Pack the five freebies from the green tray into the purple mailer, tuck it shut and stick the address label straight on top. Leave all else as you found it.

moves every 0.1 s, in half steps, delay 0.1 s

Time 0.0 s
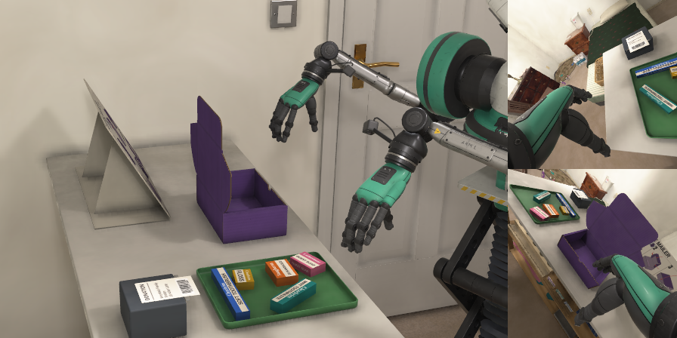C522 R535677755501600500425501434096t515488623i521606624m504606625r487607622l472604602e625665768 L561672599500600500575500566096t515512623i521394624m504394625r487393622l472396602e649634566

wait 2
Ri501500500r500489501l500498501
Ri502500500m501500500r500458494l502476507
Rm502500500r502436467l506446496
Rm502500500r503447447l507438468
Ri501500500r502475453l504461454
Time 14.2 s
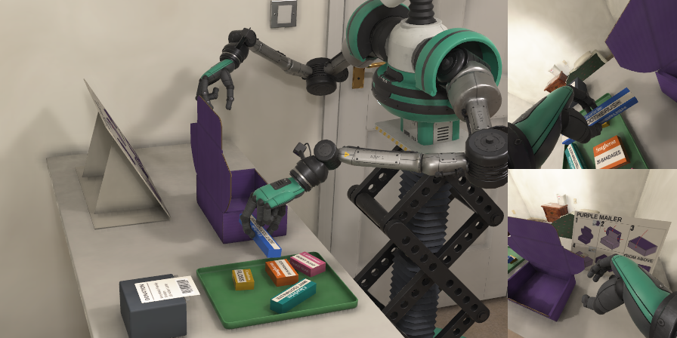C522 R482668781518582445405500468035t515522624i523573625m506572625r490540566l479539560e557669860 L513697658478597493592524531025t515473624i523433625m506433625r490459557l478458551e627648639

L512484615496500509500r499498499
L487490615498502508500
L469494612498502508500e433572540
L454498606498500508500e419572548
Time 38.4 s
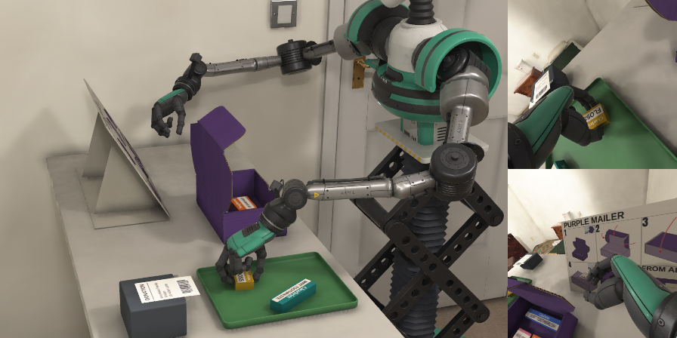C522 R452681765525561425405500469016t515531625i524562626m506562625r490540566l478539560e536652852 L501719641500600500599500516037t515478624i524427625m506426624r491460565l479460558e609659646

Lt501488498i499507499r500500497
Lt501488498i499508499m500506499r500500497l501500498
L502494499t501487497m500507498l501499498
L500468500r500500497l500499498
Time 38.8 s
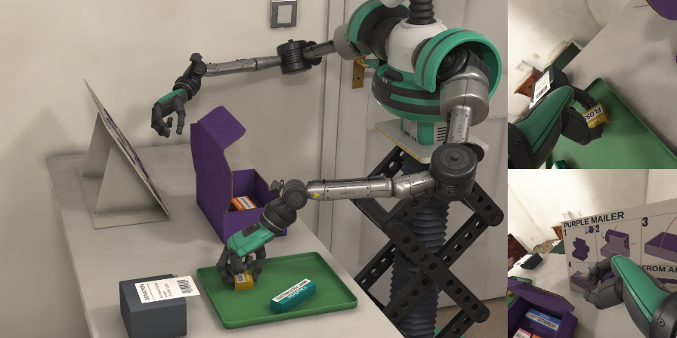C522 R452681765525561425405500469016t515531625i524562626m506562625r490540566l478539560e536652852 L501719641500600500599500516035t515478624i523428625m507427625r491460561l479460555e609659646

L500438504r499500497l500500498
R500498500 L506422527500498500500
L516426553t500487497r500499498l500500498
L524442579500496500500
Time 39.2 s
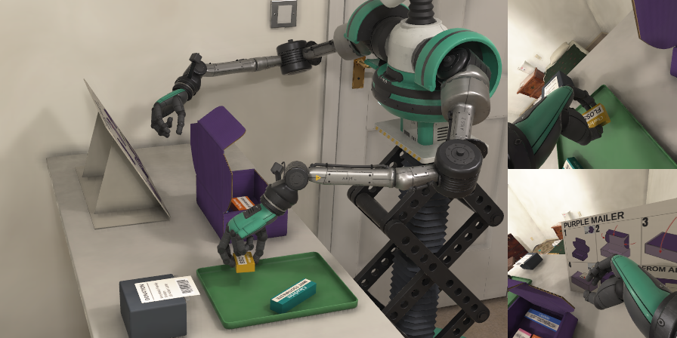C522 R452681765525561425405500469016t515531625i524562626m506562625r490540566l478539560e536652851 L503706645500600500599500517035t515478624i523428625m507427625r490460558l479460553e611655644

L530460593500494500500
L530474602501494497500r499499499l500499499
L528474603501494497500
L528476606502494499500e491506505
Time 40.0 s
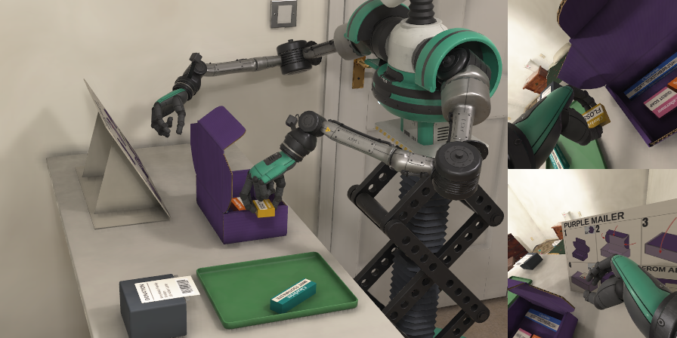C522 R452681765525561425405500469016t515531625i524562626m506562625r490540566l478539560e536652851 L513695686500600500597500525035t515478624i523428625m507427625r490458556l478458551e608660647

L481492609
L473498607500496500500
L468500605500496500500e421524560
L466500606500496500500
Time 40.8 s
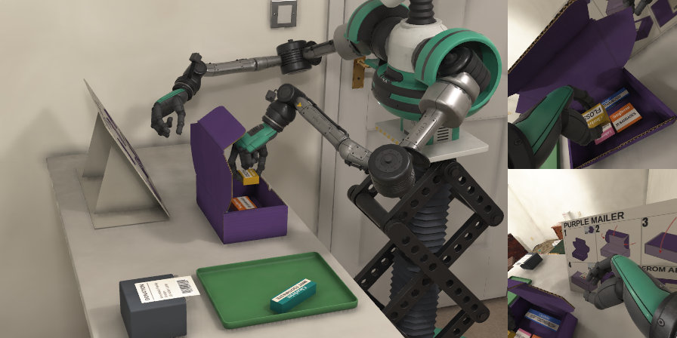C522 R452681765525561425405500469016t515531625i524562626m506562625r490540566l478539560e536652851 L502694729500600500595500531035t515478624i523428625m507427625r490458556l478458551e579669674

L482522558
L491518528
hold
L500500500
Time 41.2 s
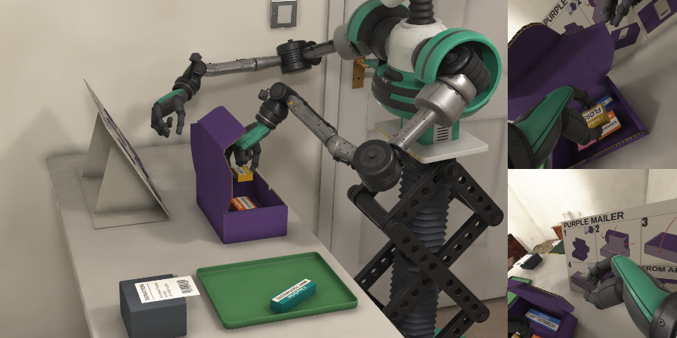C522 R452681765525561425405500469016t515531625i524562626m506562625r490540566l478539560e536652851 L499697737500600500595500532035t515478624i523428625m507427625r490458556l478458551e576670681

hold
hold
L501528497t502487497m499506498r500499500e507504492
L499558494e516510491
L501574493
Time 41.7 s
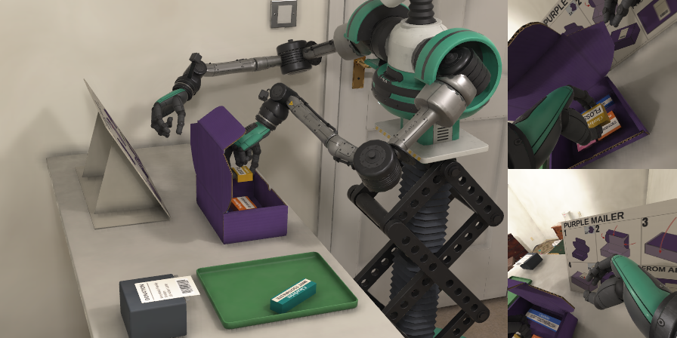C522 R452681765525561425405500469016t515531625i524562626m506562625r490540566l478539560e535652851 L499701737500600500595500532035t515478624i523428625m506427625r490458556l478458551e577671680

L501566497
L502554499
L501536502
L500518500
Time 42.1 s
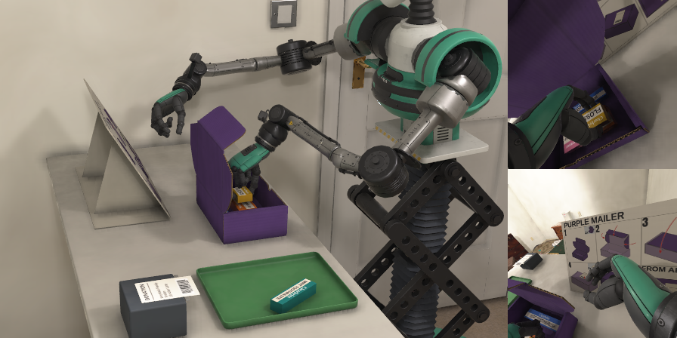C522 R452681765525561425405500469016t515531625i524562626m506562625r490540566l478539560e536652851 L499713736501600500595499532035t516478624i523428625m506428625r490457556l478458551e580674680

hold
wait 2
L502502499t500490498i500506499m500504499
L502498499t500497500i500502500m500501500
L500496500t500501500i500499500m500499500
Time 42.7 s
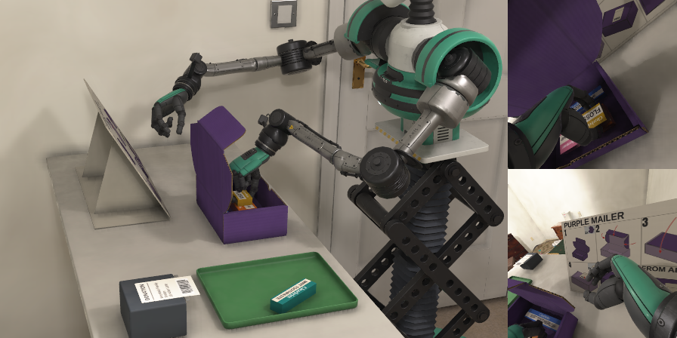C522 R452681765525561425405500469016t515531625i524562626m506562625r490540566l478539560e536652851 L499714736500600500595500532035t515478624i523428625m506428624r490457556l478458551e580674680

L500490500t500501500i500498500m500499500
L497464499t500501500i500498500m500498500
L496434497t500502500i500498500m500498500
L500412488500502500500t500506500i500494500m500494500r500501501l500501501e481472483
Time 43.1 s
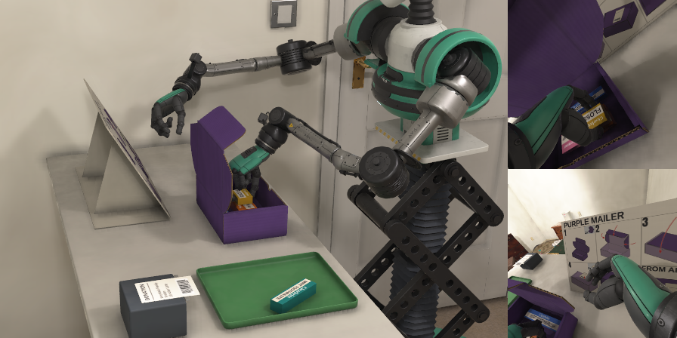C522 R452681765525561425405500469016t515531625i524562626m506562625r490540566l478539560e536652851 L499709736500600500595500532040t515480624i523426625m506426625r490457556l478458551e578673680

L509410475500506500500r500502504l500500503
L519436441500514500500r500501504l500501504
L531470412500522500500t500502500m500498501r500501507l501502506
L539494393500526500500
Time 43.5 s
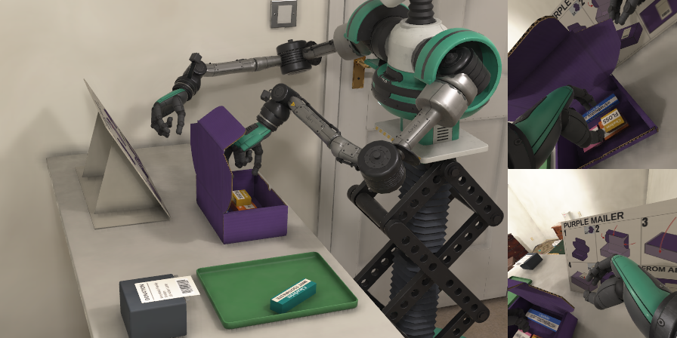C522 R452681765525561425405500469016t515531625i524562626m506562625r490540566l478539560e536652851 L501695728500600500597500525051t515486624i523420625m506420625r490459560l478459554e582668669

L540498392500526500500r500501505l500501502
L539500393499526498500r500500502l500500502e587466414
L537500394499528498500r500500502
L537498394500528500500
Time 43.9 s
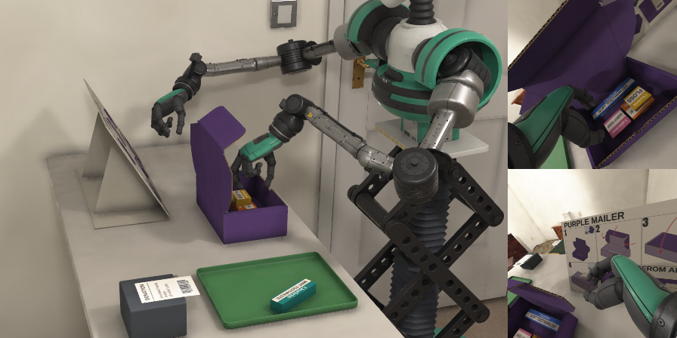C522 R452681765525561425405500469016t515531625i524562626m506562625r490540566l478539560e536652851 L509695707500600499600500507052t515486624i523420625m506419626r490460565l478460558e599662652

L537502394502526499500
L536502393502526499500l501501501
L533504392500528500500
L529506392500528500500
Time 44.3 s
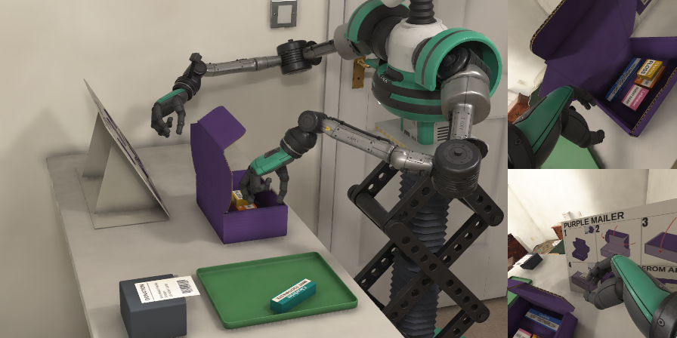C522 R452681765525561425405500469016t515531625i524562626m506562625r490540566l478539560e536652851 L515695685500600500599500488052t515486624i523420625m506419626r490460566l479461559e616652641

L526510391500528500500
L525512390500530500500
L524514392500530500500
L524514392500530500500
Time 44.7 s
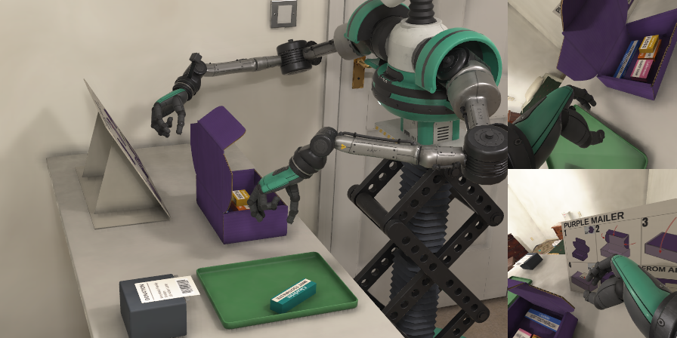C522 R452681765525561425405500469016t515531625i524562626m506562625r490540566l478539560e536652851 L520697663500600500595500468052t515486624i523420625m506419626r490460566l479461560e625644638

L524516392500530500500
L522514391500530500500
L523516393500530500500
L522522396500530500500
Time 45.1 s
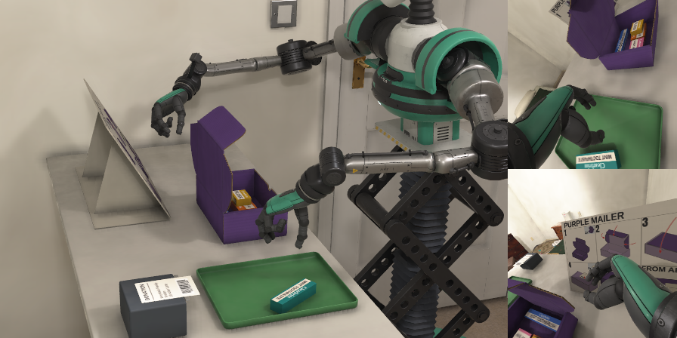C522 R452681765525561425405500469016t515531625i524562626m506562625r490540566l478539560e536652851 L524700641500600500586500449052t515486624i523420625m506419626r490460566l479461560e625644638

L519532404500528500500
L514542435500520500500
L508548466497510499500e473514506
L505534488497504499500
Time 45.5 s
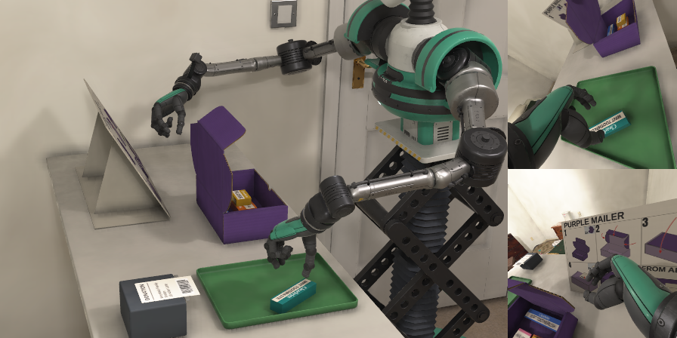C522 R452681765525561425405500469016t515531625i524562626m506562625r490540566l478539560e536652851 L527707624500600501577501436052t515486624i523420625m506419626r490460566l479461560e618649640

hold
hold
L500500500
hold
L499512498t500494500i500505500m500506500
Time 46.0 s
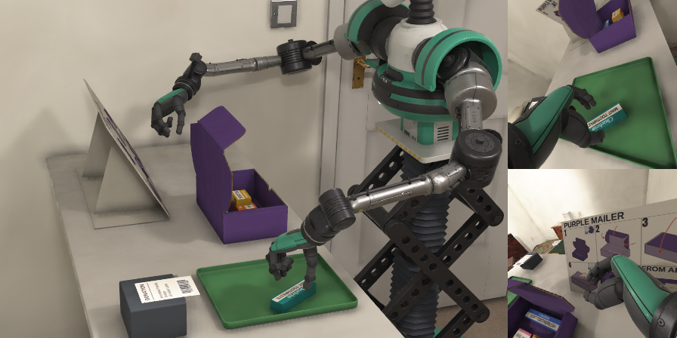C522 R452681765525561425405500469016t515531625i524562626m506562625r490540566l478539560e536652851 L527710623500600500576500435052t515486624i523420625m506419626r490460566l479461560e617649640

L501534497t500489500i500511500m500512500
L501548497t500488500i500512500m500512500
L500542500t500498500i500501500m500501500
L500526500t500494499i500503499m500503499r500500498l500499498
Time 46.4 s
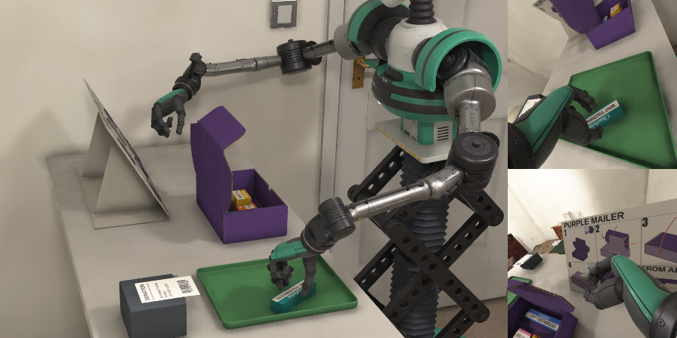C522 R452681765525561425405500469016t515531625i524562626m506562625r490540566l478539560e536652851 L527717623500600500576500435031t515476624i523431625m506431626r490460566l479461560e615652642

Lt501489498i500505499m500505498r500500497l500500497
L500502500t501485497i499508499m500508498l501500497
Lr500500497l501500497
Lt501487497i499507498m500507498r500500497
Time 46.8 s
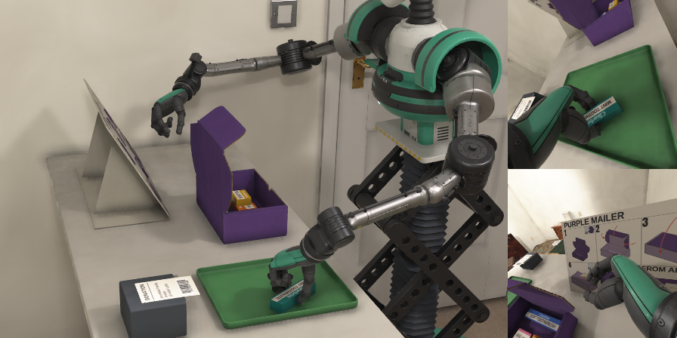C522 R452681765525561425405500469016t515531625i524562626m506562625r490540566l478539560e536652851 L527719623500600500576500435028t515474624i523431625m506431625r490460564l479461557e615653642

Ll500500498
L500480500r500500497l500500498
L500448500l500500498
L495424516500492500500
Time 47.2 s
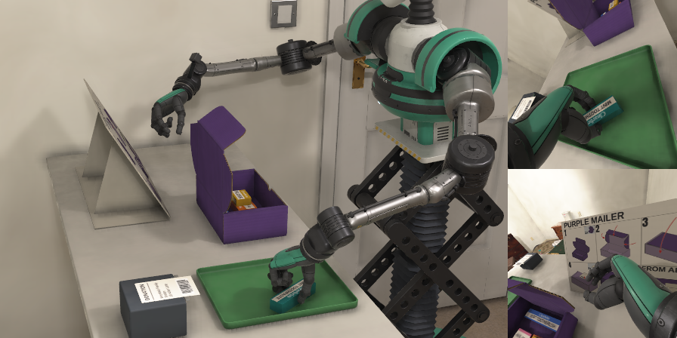C522 R452681765525561425405500469016t515531625i524562626m506562625r490540566l478539560e536652851 L527717623500600500576500435027t515474624i523432625m506432625r490460560l479461554e616651641

L490422547500482500500r500499497l500499498
L486438577500472500500
L482458595500464500500
L480472603502460499500
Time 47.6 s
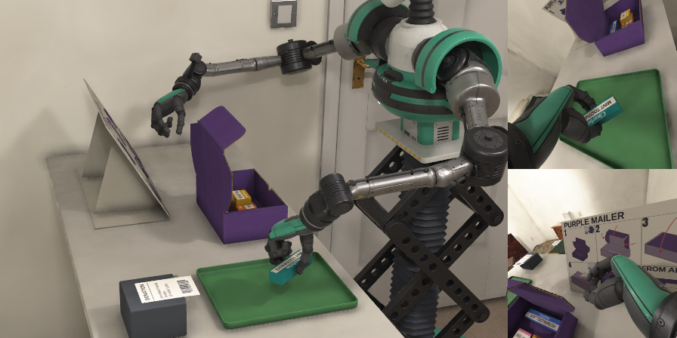C522 R452681765525561425405500469016t515531625i524562626m506562625r490540566l478539560e536652851 L525703633500600499584500446027t515474624i523432625m506432625r491459557l479460552e625645638

L477476607503458501500r499499499l500499499
L477476607503458501500
L479476606500460500500
L478478609502460499500e476514502
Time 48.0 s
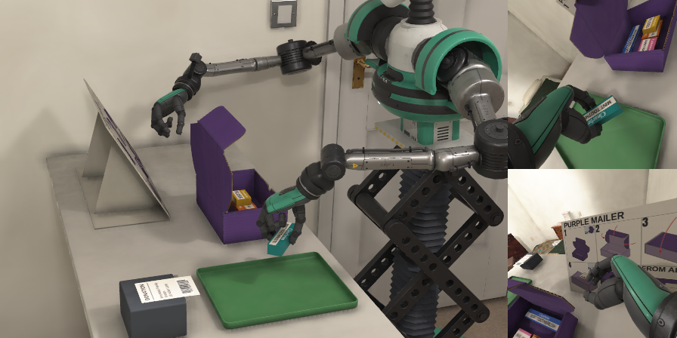C522 R452681765525561425405500469016t515531625i524562626m506562625r490540566l478539560e536652851 L522699655500600500596500473027t515474624i523432625m506432625r490458556l478459551e627643638

L476480612502460499500r500499499l500499500
L473482611501460502500
L470484613501464502500
L468488614500466500500
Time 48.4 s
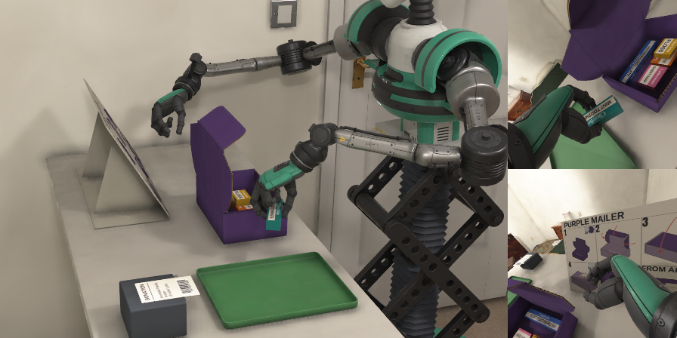C522 R452681765525561425405500469016t515531625i524562626m506562625r490540566l478539560e535652852 L517695677500600500600500500027t515474624i523432625m506432625r490457556l478458551e617651641

L466494615500470500500
L465498614500472500500
L465502614500472500500
L469506600499476498500e413534570
